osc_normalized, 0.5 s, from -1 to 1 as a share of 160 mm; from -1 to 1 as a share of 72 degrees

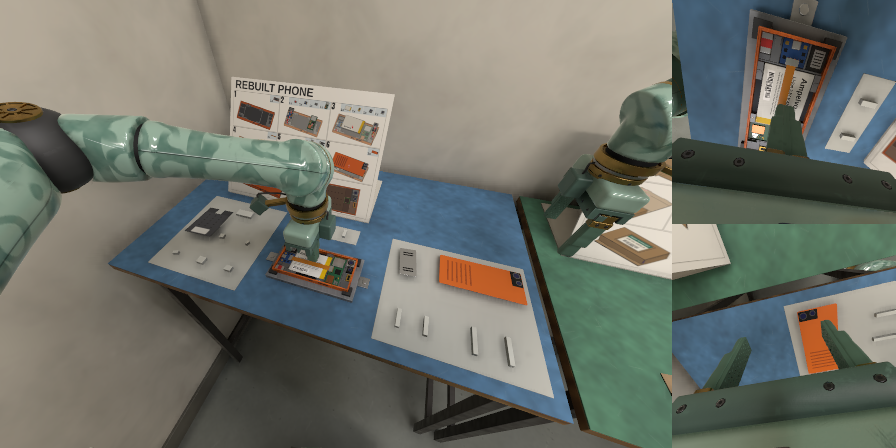R 528 -352 127, 0 -1 -100, -98 18 0, 84. L 473 98 45, 0 0 -100, 98 -18 0, 0. Base. Head 8 46. Camera 174 11 454, 69 9 -72, 13 -99 0

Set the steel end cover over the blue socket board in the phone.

[0.000, 0.000, 0.000, 0.000, 0.000, 0.000, -0.54, 0.134, -0.696, 0.099, 0.003, 0.004, 0.052, -0.45, 0.000, 0.000, 0.000, 0.000, 0.000]
